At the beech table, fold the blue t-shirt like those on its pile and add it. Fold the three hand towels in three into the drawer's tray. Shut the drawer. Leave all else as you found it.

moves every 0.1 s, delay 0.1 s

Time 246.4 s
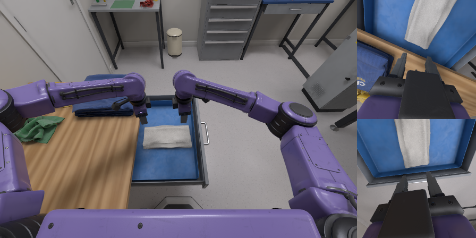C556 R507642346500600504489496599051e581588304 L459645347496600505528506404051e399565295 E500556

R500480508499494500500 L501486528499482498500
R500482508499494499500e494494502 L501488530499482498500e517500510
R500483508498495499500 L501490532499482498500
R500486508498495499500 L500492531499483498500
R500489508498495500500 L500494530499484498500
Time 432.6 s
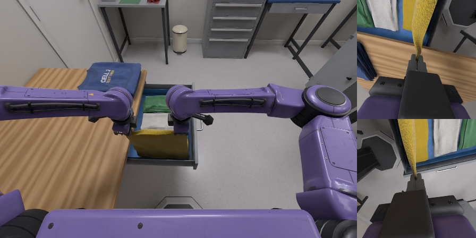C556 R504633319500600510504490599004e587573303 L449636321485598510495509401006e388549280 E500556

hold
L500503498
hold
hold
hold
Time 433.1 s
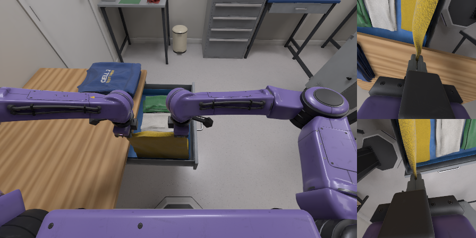C556 R504635318500600509503491600004e587575303 L449638320485598510496509400006e388549280 E500556

hold
hold
hold
hold
hold
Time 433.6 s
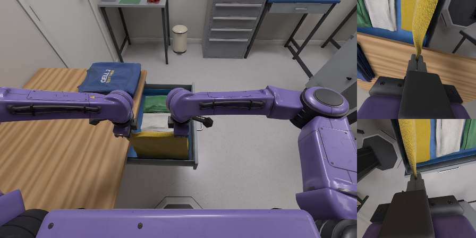C556 R504635318500600509503491600004e587575303 L449638319485598509496509400006e388549280 E500556

hold
hold
hold
hold
hold
hold
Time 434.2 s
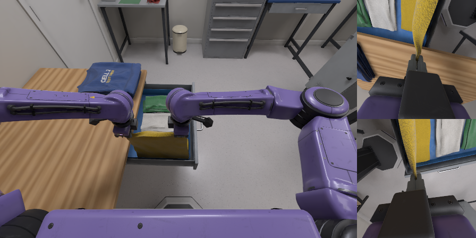C556 R504635318500600509503491600004e587575303 L449638320485598510496509400006e388549280 E500556

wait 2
R500500501 L500500501
L499501501500500501500
R499500503 L499502503
R499501503 L499503504500500502500
R499501505 L499504505
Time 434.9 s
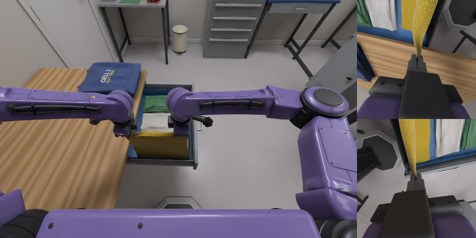C556 R504635318500600509503491600004e587575303 L449638320484598510496509401006e389549281 E500556

R499501506 L499506506500501502500
R499501508 L499507507500500502500
R499502509 L499508509
R500504510 L499509510500500502500
R501507512 L499511512
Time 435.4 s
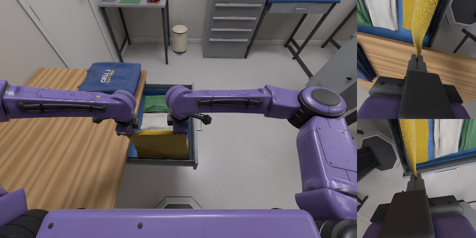C556 R503636321500600509503491600004e586575303 L448641323482598510495509401006e391550283 E500556

R501510513 L500513513
R501513515e499512500 L501514515
R500515515 L501515515
R500517516 L500516516
R500517516 L500516516e506512510
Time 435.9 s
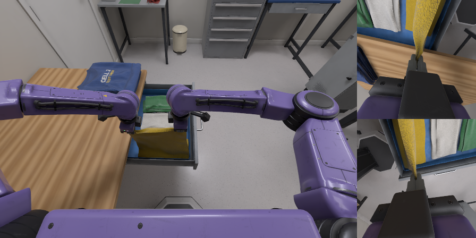C556 R504640327500600508503492600004e585578303 L448646328481598510495509401006e394552287 E500556

R501518516 L500517516e506513510
R501517516 L501517516
R501517517 L501517516
R501517517 L501516517
R501516517e494513500 L501516518
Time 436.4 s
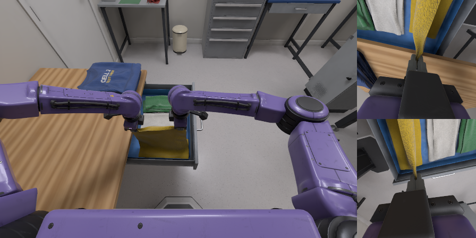C556 R504647333500600508503492600004e583583304 L448653335481598509495509400006e397556292 E500556

R500517517 L500517517
R500517517 L500517518
R500518518 L500518517
R501518518 L501517518
R501518518 L501517518
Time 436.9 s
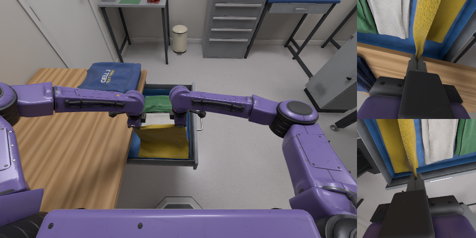C556 R504654340500600508503492600004e581587304 L449660342481598509495509400006e401561295 E500556

R501517517 L501517517e509515508
R501516516 L500516516e508515507
R501514515 L500515515e507515506
R500513513 L500513513
R500512511 L501511512
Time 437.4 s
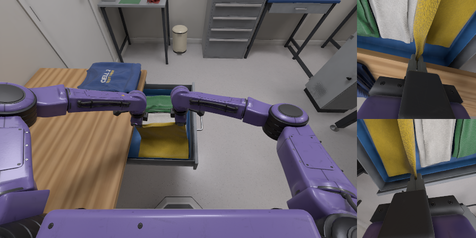C556 R504661347500600508503492600004e577591304 L449667349481598509495509400006e405566299 E500556

R500510510 L501509509
R501508508 L500507508
L500505505
R500502502
hold
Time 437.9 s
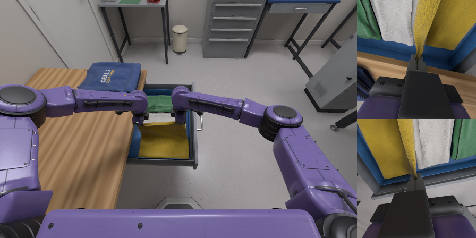C556 R505665350500600509503491600004e575592304 L449670352481598510495509401006e408569300 E500556

hold
R500500500
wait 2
R501502499e502504498 L501500500499500500500
R502503498 L501500499
R503505496499501500500 L502500498499500501500
R503506495 L502501498499500501500
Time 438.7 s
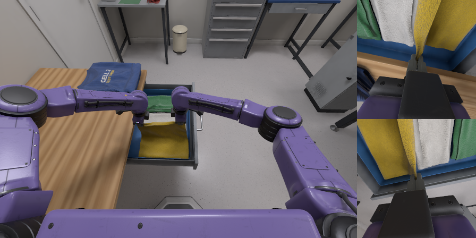C556 R504665351500600509503491600004e575593304 L449670353481598509495509400006e408570301 E500556

R502507494498500500500 L502501497499500501500
R501508492498500500500 L502503496498500501500
R500510491497500500500 L501504493497499501500
R500511489496500500500 L500507490496499501500
R500512487496500500500 L500510488496499500500
